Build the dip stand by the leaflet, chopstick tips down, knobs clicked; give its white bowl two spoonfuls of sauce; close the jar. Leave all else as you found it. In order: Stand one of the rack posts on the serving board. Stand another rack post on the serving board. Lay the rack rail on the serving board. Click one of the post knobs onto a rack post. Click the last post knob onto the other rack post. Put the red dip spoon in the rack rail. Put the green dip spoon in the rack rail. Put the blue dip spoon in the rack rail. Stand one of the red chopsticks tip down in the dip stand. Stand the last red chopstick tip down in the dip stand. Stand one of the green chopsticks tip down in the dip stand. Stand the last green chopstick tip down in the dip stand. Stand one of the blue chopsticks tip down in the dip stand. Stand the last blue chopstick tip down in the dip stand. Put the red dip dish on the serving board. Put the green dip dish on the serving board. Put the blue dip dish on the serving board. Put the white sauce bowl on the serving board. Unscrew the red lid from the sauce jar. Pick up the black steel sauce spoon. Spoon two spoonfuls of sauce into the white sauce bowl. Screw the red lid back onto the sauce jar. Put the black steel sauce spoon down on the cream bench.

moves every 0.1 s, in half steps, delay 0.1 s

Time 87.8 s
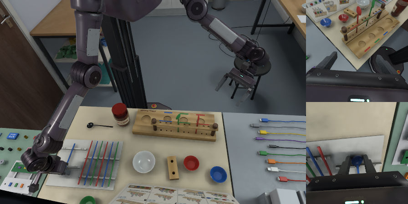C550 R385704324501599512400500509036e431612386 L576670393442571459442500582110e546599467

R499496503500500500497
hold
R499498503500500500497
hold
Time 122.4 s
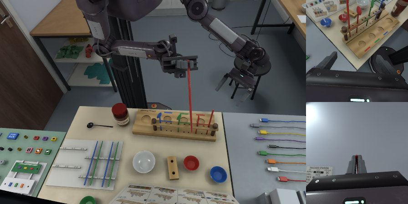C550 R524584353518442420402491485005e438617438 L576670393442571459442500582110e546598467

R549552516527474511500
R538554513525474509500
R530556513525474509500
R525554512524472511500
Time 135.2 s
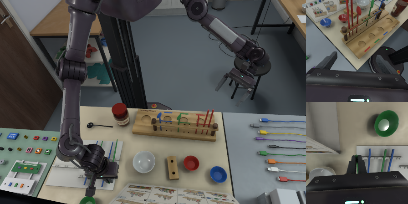C550 R445690310501600493400501499005e418607387 L576670393442571459442500582110e546598467

R548448497470476498500
R548448500470478498500
R550446503471478495500
R552446506470476494500
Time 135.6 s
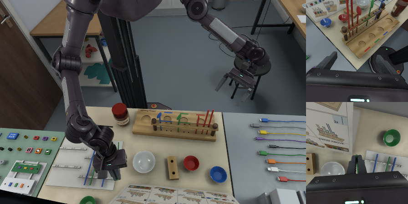C550 R454680309504596474401500483005e410606396 L576670393442571459442500582110e546598467

R554448512470476494500
R554448517470476491500
R557448520472476490500
R557450525472476487500
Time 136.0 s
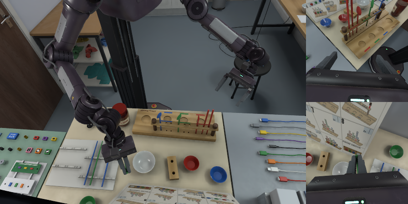C550 R467668311516587453407498464005e401601402 L576670393442571459442500582110e546598467

R558452529472476487500
R560452532472476487500
R560452537473476484500
R560452537473476484500
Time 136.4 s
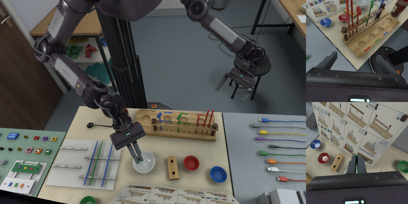C550 R480657317533573441415497448005e395596407 L575670393442571459442500582110e546598467

R560452540473476484500
R564450546475476483500
R569450553475478481500
R573450562475480481500
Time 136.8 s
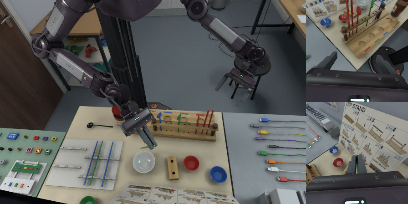C550 R494647325553556436425495434005e393594411 L576670393442571459442500582110e546598467

R575452570476482478500e512516521
R575454577479486476500
R573456581482490476500
R571460585485494477500
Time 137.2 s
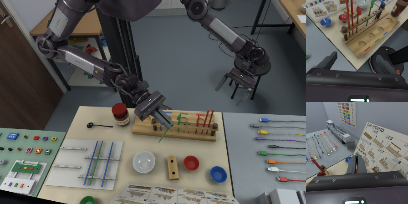C550 R511637340569534436433494426005e395598417 L576670393442571459442500582110e546598467

R569464586487494477500
R566464586489494476500
R562470579490496478500
R541494554493498486500
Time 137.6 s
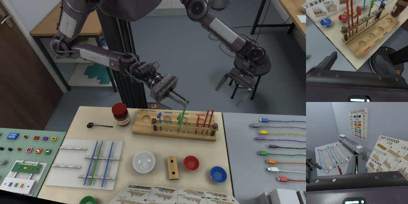C550 R526629358576515436436498423005e403604426 L576670393442571459442500582110e546598467

R520518527496498493500
R505526511
R499518503
R498508501
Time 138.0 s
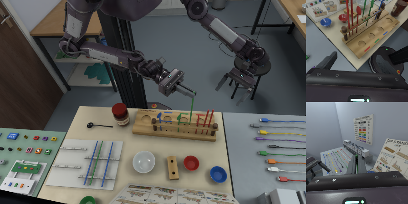C550 R532630366577507437437499423005e408607430 L576670393442571459442500582110e546598467

hold
hold
hold
hold
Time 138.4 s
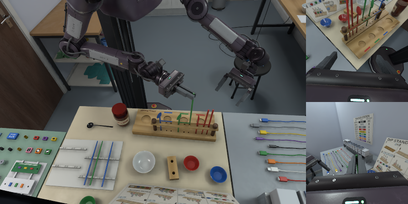C550 R532632366577508437437500422005e408607430 L576670393442571459442500582110e546598467

R496500501
hold
hold
hold
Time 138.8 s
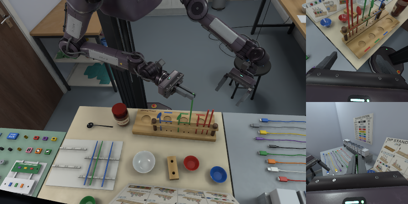C550 R532632365577508437437500422005e407607429 L576670393442571459442500582110e546598467

R502502503
R507504503
R504508502
R499514503
R499520503
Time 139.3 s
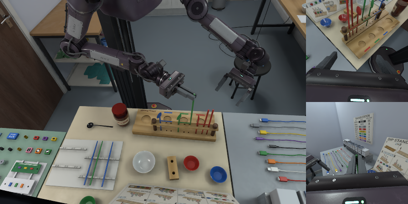C550 R533633365577508437437500422005e409607429 L576670393442571459442500582110e546598467

R499524503
R499534503
R498542501
R498542501
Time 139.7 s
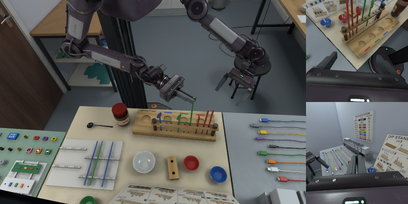C550 R533639365577508437437500422005e410608429 L576670393442571459442500582110e546598467

R497538502
R498530504
R499520503
R499510503
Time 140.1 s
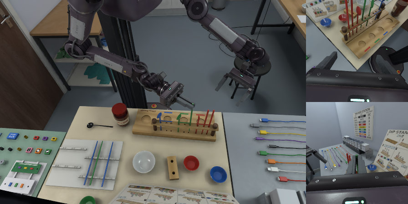C550 R533648365577508437437500422005e413610429 L576670393442571459442500582110e546598467

hold
hold
hold
hold
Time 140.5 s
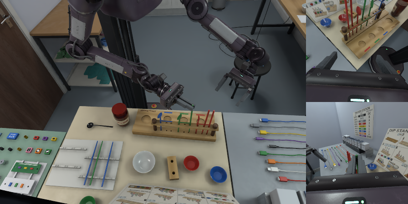C550 R533649365577508437437500422005e413610429 L576670393442571459442500582110e546598467

hold
hold
hold
R498500501501500502500
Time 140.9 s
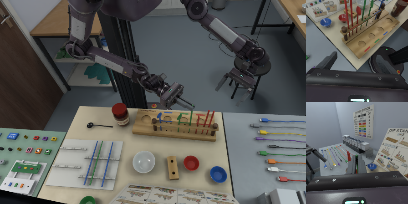C550 R533649365577508437437500422005e413610429 L576670393442571459442500582110e546598467

R498504501
R498508501
R498510501
R499512503
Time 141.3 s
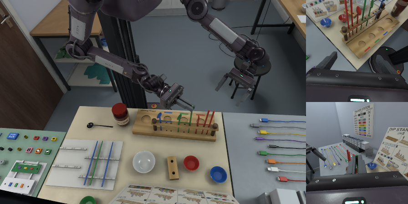C550 R533651365577509437437500422005e413610429 L576670393442571459442500582110e546598467

R499514503
R499514503
R498512501
hold
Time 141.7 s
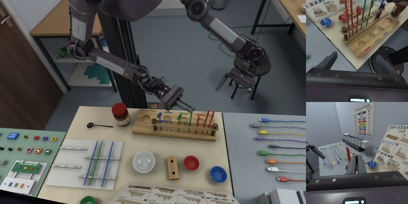C550 R533654365577509437437500422005e414611429 L576670393442571459442500582110e546598467

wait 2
R498498504500500500510
R498498504500500500508
hold
R498500501
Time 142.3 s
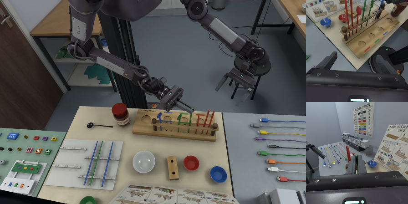C550 R533654365577509437437500422005e415611429 L576670393442571459442500582110e546599467

hold
hold
hold
R499498503
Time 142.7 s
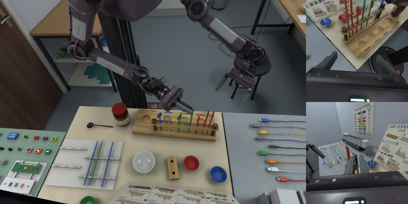C550 R532655365577509437437500422013e415611429 L576670393442571459442500582110e546598467

hold
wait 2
R483496514
R465496523501500502500
R446502512508504504500
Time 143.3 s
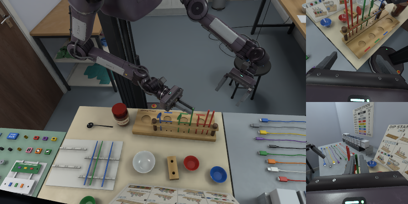C550 R531654366577509437437500422013e414610430 L576670393442571459442500582110e546598467

R432510492517510508503
R426520472525514509500
R425524459529516512500
R423526453530516513500
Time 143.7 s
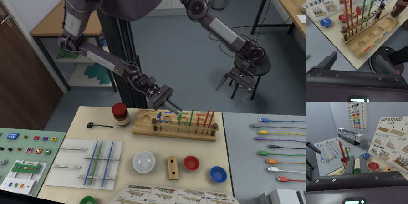C550 R518657365572521434432505427013e405604433 L575670393442571459442500582110e546598467

R420526452530516513500
R420524455530516513500
R419524458530516513500e470476479
R419524458530516513500
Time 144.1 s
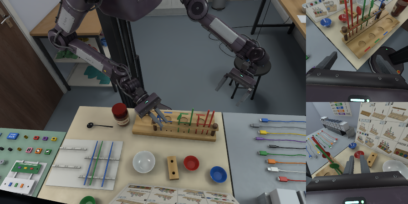C550 R500663354561543434423514438016e398598432 L576670393442571459442500582110e546598467

R421524457530516513500
R422524458532518512500
R422524458530518513500
R420524459530516513500
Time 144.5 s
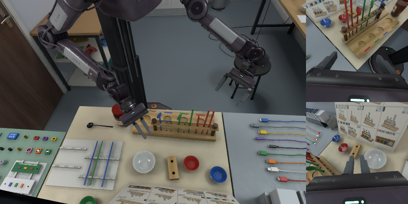C550 R483668344548564440414519453016e392593427 L575670393442571459442500582110e546598467

R421522461530516513500
R421522461530516513500
R421522461532516512500
R421522461533516514500
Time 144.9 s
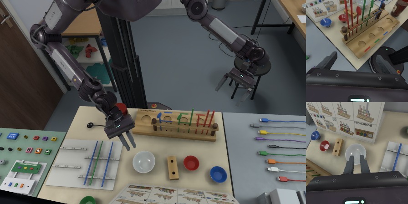C550 R465674335533581451407519468016e389591419 L575670393442571459442500582110e546598467

R421520461532516515500e507502431
R422520463530516513500e511502426
R421520464532516512500e518504423
R421520464533516514500e524502417
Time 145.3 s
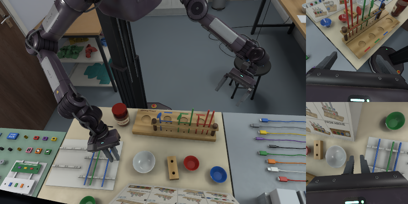C550 R448679326520593469402515485016e390591406 L576670393442571459442500582110e546599467

R422518463532516515500e530496411
R424518464530516513500e535492407
R425518466530516513500
R433524472527514511500
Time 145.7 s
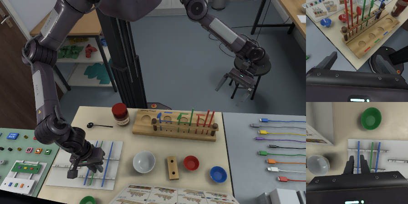C550 R431684317508599491400508500016e396590388 L576670393442571459442500582110e546599467

R447528478521510510500
R467530490512506507500
R487526502
R496518508
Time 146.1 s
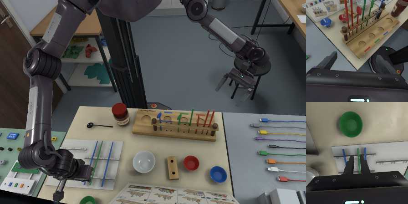C550 R420690311501600507400500508016e406589373 L576670393442571459442500582110e546599467

R499504506500500500500
hold
hold
hold
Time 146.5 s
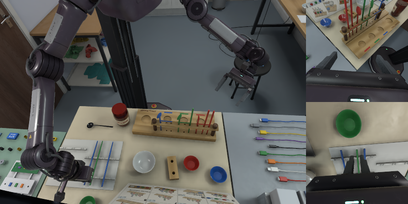C550 R419693312501600507400500509016e407590373 L575670393442571459442500582110e546599467

hold
hold
R501496504
hold
R501498504
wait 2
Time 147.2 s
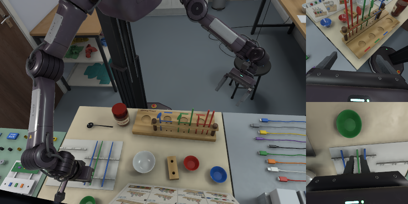C550 R419693312501600507400500509016e407590373 L576670393442571459442500582110e546599467

R499512506
R498530508500502500500
R497538509
R499538506
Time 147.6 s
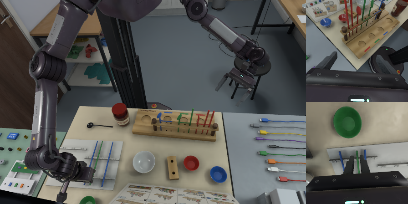C550 R419697312501600507400500510016e409591373 L576670393442571459442500582110e546599467

R500532507
R500520507
R498508504
hold
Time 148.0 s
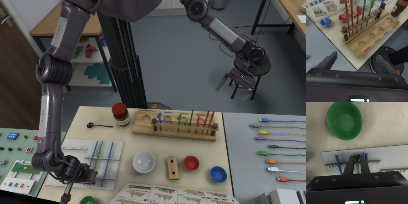C550 R419704313501600507400500510016e414594371 L576670393442571459442500582110e546599467

hold
R499496503498500501484
hold
hold
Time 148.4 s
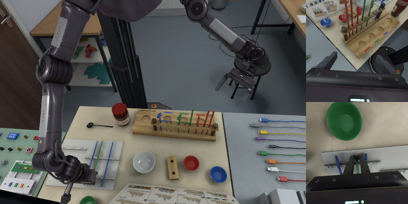C550 R419704313500600507400500509016e414594371 L575670393442571459442500582110e546599467

hold
hold
hold
hold
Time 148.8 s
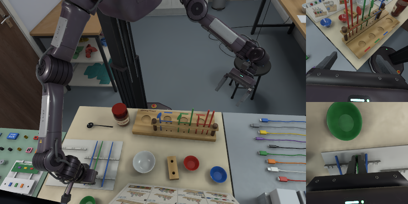C550 R419704313500600507400500510005e414594371 L576670393442571459442500582110e546599467

hold
R501476504
R506456501497498499500
R519448490490490499500
R538448477483482499500
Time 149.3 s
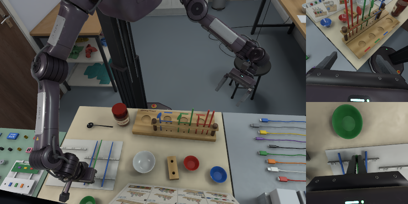C550 R419699312500600506400500509005e410592373 L576670393442571459442500582110e546599467

R551448468478476500500
R556452465476474499500
R561452465473472499500
R562452466472472497500
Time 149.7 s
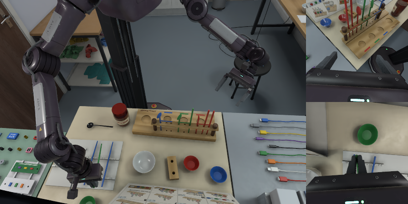C550 R431688305501599488401500490005e403589376 L576670393442571459442500582110e546599467

R563452472473474496500
R567452477473474496500
R573452483473472496500
R577454490473472496500
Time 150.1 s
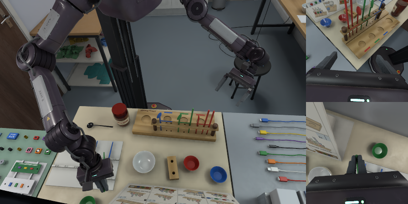C550 R446677298508595469405498469005e399587379 L576670393442571459442500582110e546599467

R580456497474472493500
R583456502475472491500
R587456507476470489500
R588456514476472489500
